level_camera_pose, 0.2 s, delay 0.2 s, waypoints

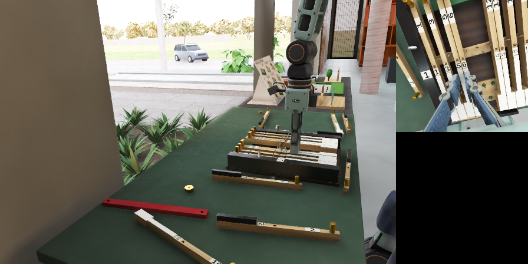R 281 347 837, -1 100 0, 43 0 90, 14. Base. Camera 405, -2 32 95, 100 5 0
R570587459499600500543500590014 B500500500

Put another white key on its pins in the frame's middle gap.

R570585459499600500544500590016
